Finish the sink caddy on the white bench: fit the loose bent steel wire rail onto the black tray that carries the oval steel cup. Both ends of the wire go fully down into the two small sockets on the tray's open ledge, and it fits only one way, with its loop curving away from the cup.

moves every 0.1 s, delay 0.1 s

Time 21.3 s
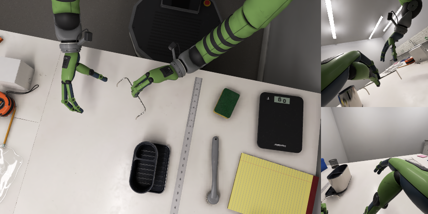C579 R447718298542573446439479424118t515472641i523610644m506611644e454607399 L487728304435562456551578536000t516465646i524451644m507450644e580632355

R543492478498526493500 L565488489502494497500
R544493477497526493500 L564489487502494497500
R544494477497526494500e594517495 L564491484502494497500
R544495477497526494500e600525499 L562491482502494497500
R543495477497525494500e606534503 L560493479502494497500
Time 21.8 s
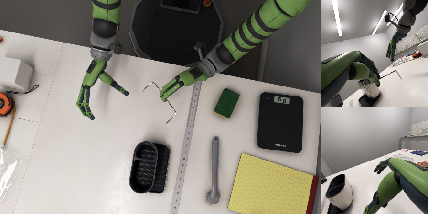C579 R461716290530569434417483446118t515472641i523610644m506611644e485610397 L510724299440565453550576542000t516465646i524451644m507450644e594624361

R541496478497524494500e609545508 L557494477502494497500
R534496482497520495500 L546496479501495498500
R526497487497515496500 L533498483501496498500
R517498491498511497500 L521499487501497499500
R511499494499508498500 L515499489
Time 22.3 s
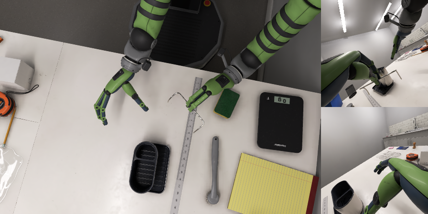C579 R474715282514565425404489472118t515472641i523610644m506611644e518625401 L530723291446568451550573547000t516465646i524451644m507450644e601622365

R510500494499507498500 L514499490500498499500
R511500493499506498500 L514499491500498499500t504483498i497510495
R512499493498506498500e564586514 L514499490500497499500
R514497493498507498500e559599514 L515499487501497499500
R516497493498510497500e546600513 L516500483501497498500
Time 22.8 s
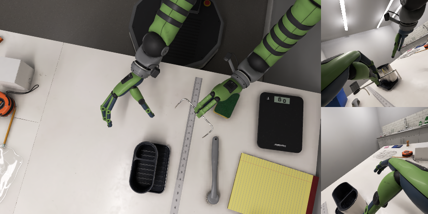C579 R478715279510564424402492480118t515472641i523610644m506611644e540650406 L535723287448569450549572549000t517465646i523451644m507450644e603622365

R516498492498512497500 L518501479501497498500
R517500491498513497500 L519502476501496498500
R520501489498516496500e507567499 L518504472501496498500e502504497
R524503486498519495500e498551492 L517505467501495498500t502484499e498512491
R526504484498523494500e491536487 L514505466501496498500
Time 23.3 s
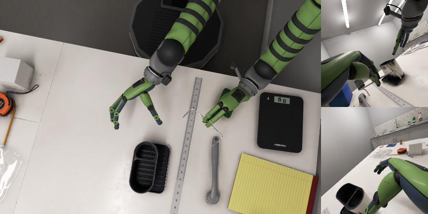C579 R484715275501562422400496496118t515472641i523610644m506611644e549680407 L543725278452571449548570552000t517465646i523450644m507450644e604624364

R525505484497524493500e485520478 L510505469501496498500
R521504485497524493500e481506474 L505503478
R517504487497522494500e479498473
R513506487497517495500e479493474
R510508487e481493476
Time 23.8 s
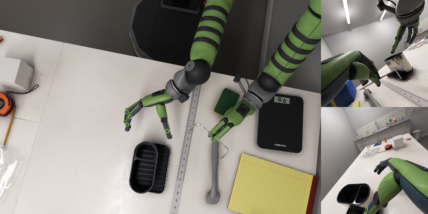C579 R492718268482561423404505527118t515472641i523610644m506611644e542684399 L546727268455573448548569555000t516465646i523451644m507450644e603627361

R506508489e486494483
hold
Lt501483498i498510496
R500500501500500500500
hold
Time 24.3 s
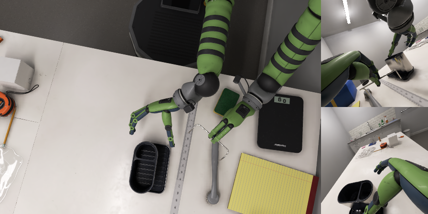C579 R494720265478560423406507532118t515472641i523610644m506611644e539683395 L546727267455573448548569555000t516465646i523451644m507450644e603627361

hold
hold
R499498501
hold
L498498501
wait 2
L498498502
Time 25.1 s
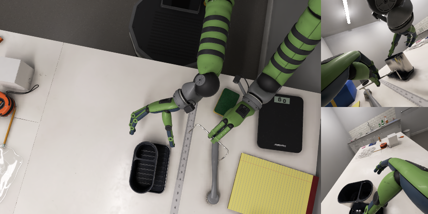C579 R494720265478560423406507533118t515472641i523610644m506611644e539683395 L546726268455573448547569555000t516465646i524451644m507450644e603627361

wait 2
L499499501
R499500500
R497504495
R495509489
R493516480
R491520475t500507502i500496500m500496500
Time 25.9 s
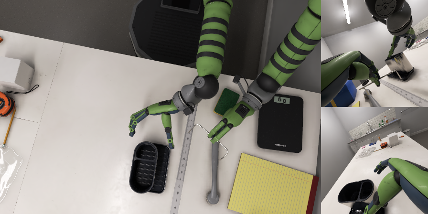C579 R493723261478560423406507533118t515472641i523610644m506610644e536684392 L546727268455573448547569555000t516465646i524451644m507450644e603627361

R491521473i500495500m500495500
R491520476m500495500
R493515481i500496500m500495500
R494511486
Ri500497500
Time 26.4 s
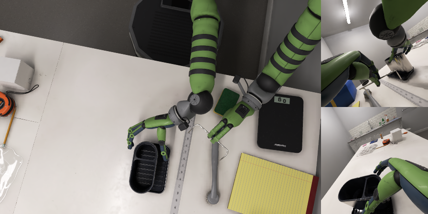C579 R491730252477560423406507533109t515479643i523603644m506603644e525689383 L546727268455573448547569555000t516465646i524451644m507450644e603627361

R498503497i500499500
hold
Rt500505502i500497500m500496500
Rt500517501i500491500m500491500
Rt500518501i500489500m500488500
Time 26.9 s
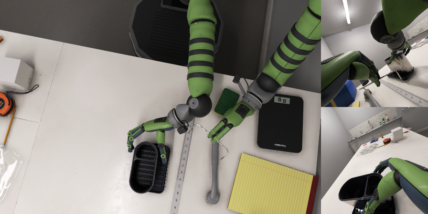C579 R490731252478560423406507533096t515487645i523599644m506598644e523689382 L546727268455573448547569555000t516465646i524451644m507450644e603627361

Rt500511499i500489500m500488500
Rt500502499i500488500m500502500
Rt499496503i500499500m501500500
Rt500508499i500496499m500496499
Rt502525501i499486499m500490499
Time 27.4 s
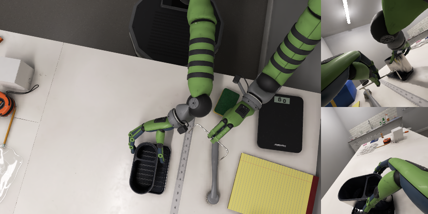C579 R491731251478560423406507532090t514488644i524593644m506594644e523689382 L546727268455573448547569555000t516465646i524451644m507450644e603627361

Rt502532500i498480498m500488498
Rt502532502i498478498m500486498
Rt501526503i498472498m499481498
Rt500523502i498469497m499478497
Rt500522502
hold
Lt503483498
R497500501500499499500
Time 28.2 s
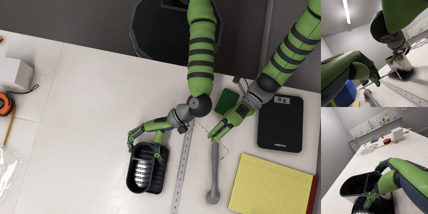C579 R491730252478560423406506532090t516495644i523599644m506600644e523689382 L546727268455573448548569555000t516465646i524451644m507450644e603627361

R495500501500495499500
R491500500500491499500
R486500500500485499500
R482500499500480499500 L496499501
R479500499500477499500 L488499501
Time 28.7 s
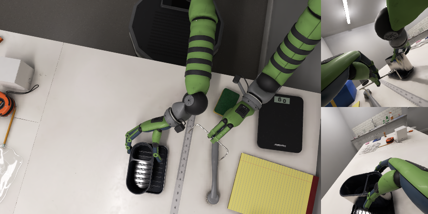C579 R488730251486560422403507523090t516495644i523599644m506600644e528687385 L546727268455573448547569555000t516465646i524451644m507450644e603627361

R478500498499476499500 L475500501
R478500498499476500500 L459501500501500499500
R477500497499476500500t499522502 L447503499
R478501497500476500500 L439504497502499499500
R478501496500475500500 L437505495502499498500
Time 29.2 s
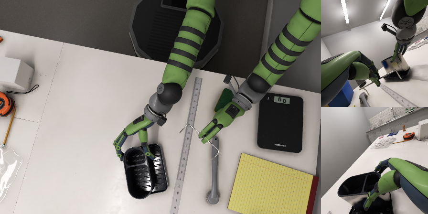C579 R482730249511560421401507491087t516496644i524598644m505597644e527671385 L534727267456573448548568555000t516465646i524451644m507450644e595628358

R479502495500475500500 L436506493
R481502494500475499500 L436508490502500498500
R483502493500475499500 L437510486
R484500492500476499500 L440512483502500498500
R486500492500477499500 L447512481502499498500
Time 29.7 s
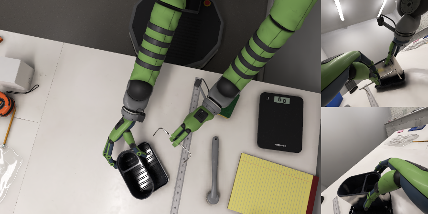C579 R476731247535561429408506460087t517496644i524598644m506597643e497646376 L510731263457576451549565558000t516465646i524451644m507450644e581634354

R488499492500480498500 L456512480m499505498
R490499494500483498500m501482498 L467510482502499499500
R492499495500487498500 L477508485
L488504490
R497499499
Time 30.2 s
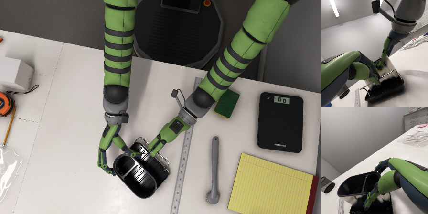C579 R473731245551560439420506440087t516496644i524598644m507597643e470641372 L495736256459578452550563560000t516465646i524450644m506450644e571642350

hold
L500499501
hold
hold
hold
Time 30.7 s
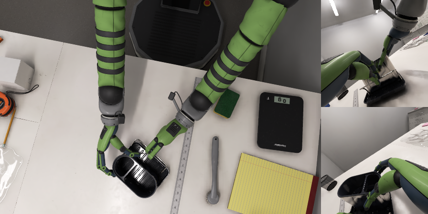C579 R472731245553560440422507438087t516496644i524598644m507597643e468641372 L494736255459578452550563560000t516465646i524450644m506450644e571642350

L500499501
hold
L501499501
hold
hold
Lt501484498m500506497
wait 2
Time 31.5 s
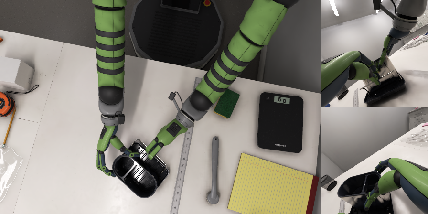C579 R472731245553560440422507438087t515496644i524598644m507597643e468641372 L495736255459578452550563560000t516465646i524451644m506450644e571642350

R501500502499500501500 L500499500
R501501503t501522502i496470498m500481498 L500500498499500500500
R502501504497500502500 L499501495
R503502505497500503500 L499502493498500500500
R503502505 L499503493
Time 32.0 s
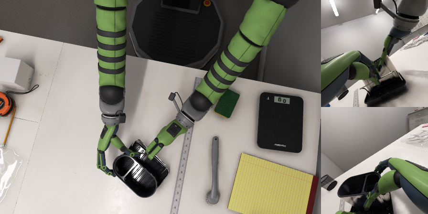C579 R473731245551560438422503438087t516496644i524598644m506597644e470641372 L494737253459577452550563559000t515465646i524451644m506450644e571644350

R503502504498500502500 L500503493498500500500
L500503495
L500503497
L500502499
hold
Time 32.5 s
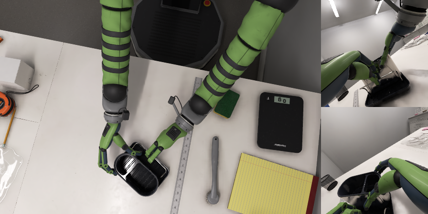C579 R473731246550560437422500438087t516496644i524598644m506597644e473641372 L494738251459577451550564558000t515465646i524451644m506450644e570646349

hold
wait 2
L499499501498499502500
L499500501497498503500e494505499
L499501501496498504500
L499502500497498503500
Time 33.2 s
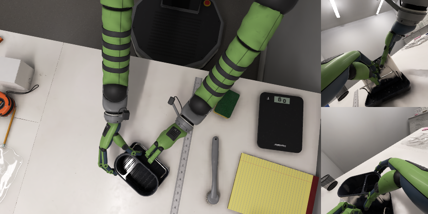C579 R473731246550560437422500438087t516496644i524598644m506597644e473641372 L494739251458575449548566558000t515465646i524451644m506450644e569647348

hold
L499501501499499501500
Lt503483498i497509496
hold
L500499501
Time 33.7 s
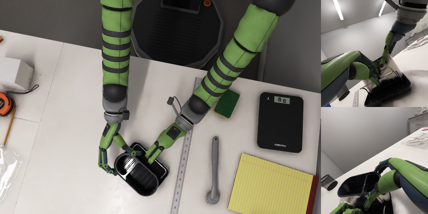C579 R473731246550560437422500438087t516496644i524598644m506597644e473641372 L494739250457573446545568557000t515465646i523450644m506450644e569648348

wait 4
L499498501
hold
hold
L500499502498502501500
L500500503497503501500
L501501503
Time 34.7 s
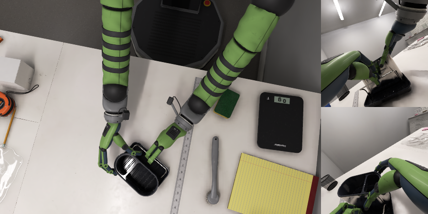C579 R473731246550560437422500438087t516496644i524598644m506597644e473641372 L494739250456572446546569556000t516465646i522450644m506450644e569649348

hold
L501501501
L500501501
L500502501
L500502501
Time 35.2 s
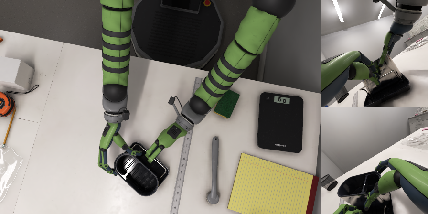C579 R473731246550560437422500438087t516496644i524598644m506597644e473641372 L494740251455571446546570554000t516465646i522450644m506450644e569650347

L500502501
L500503501
L499503500
L499503500
hold
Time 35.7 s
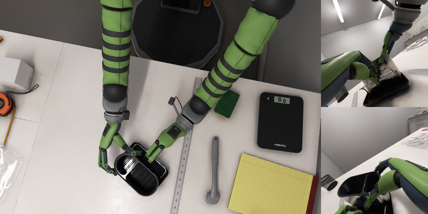C579 R473731246550560437422500438087t516496644i524598644m506597644e473641372 L494741251455571446546570554000t516465646i522450644m506450644e569651347

Lt502484498
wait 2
L498499499503500498500t502476496i498515492m499509495
L496496498506500495500t503471495i497517491m499511495
L495494497508500493500t503471495
L496494497508500493500t502479497i497513494m500509496
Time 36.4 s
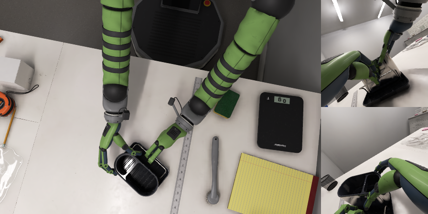C579 R473731246550560437422500438087t516496644i524598644m506597644e473641372 L493741250458575449548566557000t515458646i523452643m505453644e568649348

Lt501499500i500503499m500500499
L499496500t501508501i500498501m501496501
L499498501501500499500t500514501i500493501m501491501
Li500495500m501494500
hold
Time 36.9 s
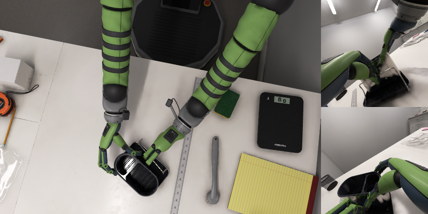C579 R473731246550560437422500438087t516496644i524598644m506597644e473641372 L493740250461579453551561560009t515470647i524446644m506446644e568647348

Rt501523502
hold
hold
L498498504
L497497506
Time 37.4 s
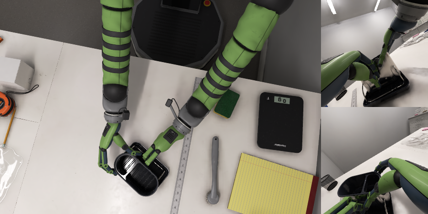C579 R473731246550560437422500438087t516496644i524598644m506597644e473641372 L493740250461579453551561560011t515472647i524446644m506446644e568647348

L499496504
L503496501
L507496497
L508496496
L504496499
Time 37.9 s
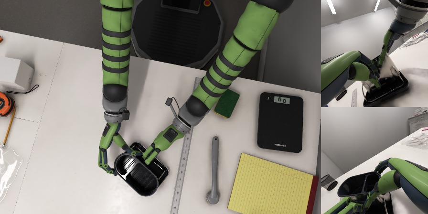C579 R473731246550560437422500438087t516496644i524598644m506597644e473641372 L493739250461579453551561560011t515472647i524446644m506446644e569646349

L500496503
L497497505
hold
hold
Lt500498500i500503500m500503500
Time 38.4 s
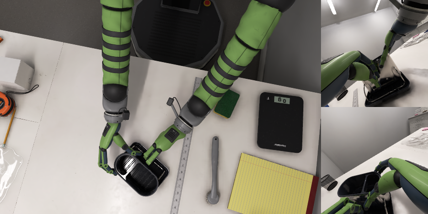C579 R473731246550560437422500438087t516496644i524598644m506597644e473641372 L494738250461579453551561560011t515472647i524446644m506446644e569646349

Lt500496499i500505500m500505500
Li499505500
Lt500496499i499506500m500505500
Lt500495499i500505500m500505500
Lt500499500i500501500m499500500
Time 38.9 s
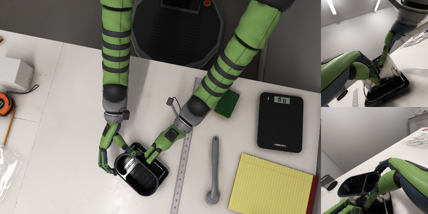C579 R473731246550560437422500438087t516496644i524598644m506597644e473641372 L494738250461579453551561560000t515466646i523453644m506452644e569646349

Lt500491499i499505497m499502498
Lt500495499i499503498m500501499
Lt500493499i499505498m500503499
Lt501497500i499503499m500501500
Lm500502500
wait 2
Rt500511506i498485500m501490500 L506497506t500498500i500502499m500500499
R499499502t500501501i500500501m500499500 L512495511t500504501i500496500m500495500
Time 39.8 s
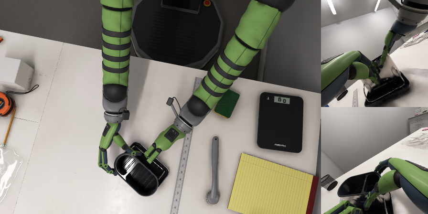C579 R473731246550560437422500438083t516497647i523595644m507595644e473641372 L494738251461579453551561560000t515464646i523454644m506453643e569645349

R495494509t500499498i500503500m500502500 L523491517t500510501i500490500m500490500
R491487517500500500500t500498497i500505500m500505500 L531490521t500512501i500489500m500489501
R487479525499498504500t500499498i500503499m500503500 L539488522
R488475529499495510500t500498499i500503500m500503500 L542489521m500497500
R492478528498492516500t500491501i500508500m500508500 L545489518
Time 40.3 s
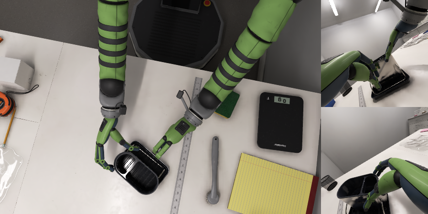C579 R470726253548562438423496436094t516493644i524603644m507601644e471634376 L507734258461579452551562560019t515476647i523442644m506442644e577637352

R496482523498489520500t500487500i500506500m500507500 L546491516
R500487519498488522500t500495501i500502500m500503500 L547491513
R502489517498488523500t499496500i499498500m500496500 L547492511
R503490517497488524500t499511499i499492500m500490500 L544493508
R504491516497488524500t499513499i500489500m500488500 L540494506
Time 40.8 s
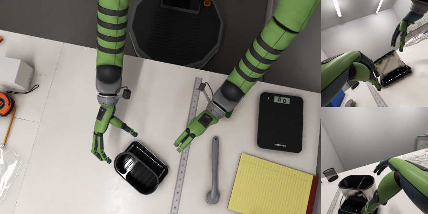C579 R469722260539572442437475427100t516487645i523604644m507601644e476627381 L523732262461579452551562560019t515476647i523442644m506442644e589631356

R505492516497488524500t500503498i500489500m500488500 L532496504
R506493515498488523500t500500499i500489500m500488500 L525496503e511496504
R507495515497488523500t500502500i500489500m500488500
R508496514498488523500t500502497i500489500m500488500 L507498502
R509497514497488524500t500507499i500488500m500488500
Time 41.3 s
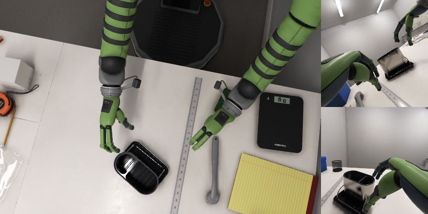C579 R471721266522580444463454419072t515494644i523583644m506579644e486625384 L532731263461579453551561560019t515476647i523442644m506442644e594629358

R510498513497488524500t500508501i500488500m500488500
R510499513497488524500t500512502i500488500m500488500e532506506 L500499501
R510500512497488523500t500512502i500487500m500488500e532509505
R510502511497488523500t500512501i500487500m500489500
R511503511497488523500t500512501i500494500m500495500
